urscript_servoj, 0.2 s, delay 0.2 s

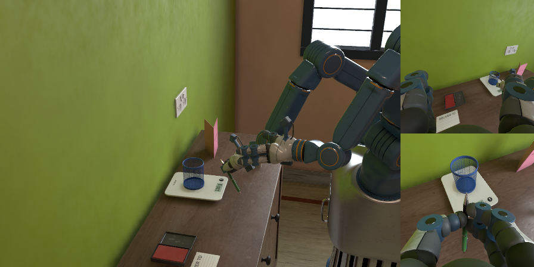R joints -51 65 -24 106 84 -34 64, 533 24 947, 69 -27 -67, -43 -90 -8, 0, tips 0 -12 108, 16 8 111, -15 8 112. L joints 42 -3 -4 146 105 61 -72, 394 301 1191, 94 -32 -14, -32 -95 2, 115, tips 0 72 116, 15 -71 117, -15 -71 117. Torso joints 240. Camera 227 1443 1790, 25 -86 -44, -96 -26 -3
servoj([-0.8921, 1.1369, -0.4237, 1.8473, 1.4748, -0.5897, 1.1175]) # right
rq_move(255) # right
set_thumb([0.000, -0.012, 0.108]) # right
set_index([0.016, 0.008, 0.111]) # right
set_middle([-0.015, 0.008, 0.112]) # right
servoj([0.7273, -0.0593, -0.0777, 2.5501, 1.8343, 1.0727, -1.2519]) # left
rq_move(0) # left
set_thumb([0.000, 0.072, 0.116]) # left
set_index([0.015, -0.071, 0.117]) # left
set_middle([-0.015, -0.071, 0.117]) # left
set_torso([0.240])

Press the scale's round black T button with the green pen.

servoj([-0.7853, 1.1532, -0.5166, 2.0491, 0.5942, -0.8950, 1.6731]) # right
set_thumb([0.000, -0.002, 0.100]) # right
set_index([0.016, -0.002, 0.103]) # right
set_middle([-0.015, -0.001, 0.105]) # right
servoj([0.7272, -0.0629, -0.0777, 2.5493, 1.8319, 1.0716, -1.2474]) # left
